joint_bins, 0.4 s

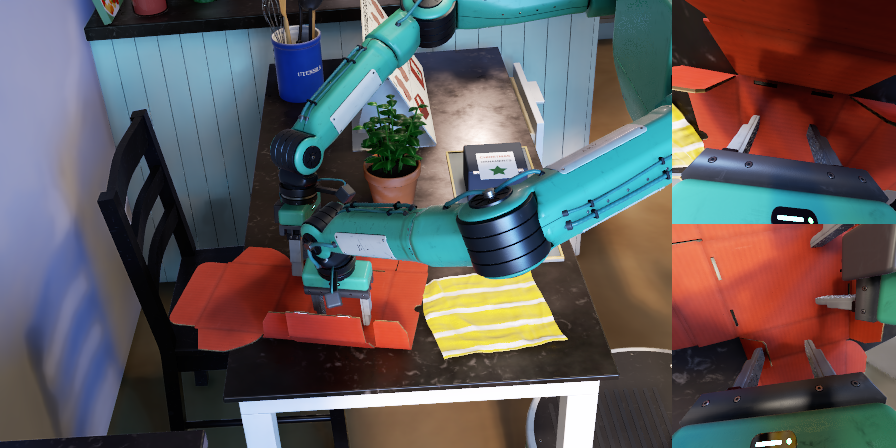R joints 87 -1 -119 49 114 -58 57, 722 58 61, 3 19 -98, 21 96 19, 60. L joints 81 31 -107 78 95 -61 -57, 650 163 16, -3 -17 -99, 98 -20 0, 70. Torso joints 643. Base. Camera 560 1399 1043, 6 -83 -56, -100 -2 -8

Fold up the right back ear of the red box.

118 136 136 133 128 149 121 139 128 128 128 128 128 128 128 163 129 128 128 128
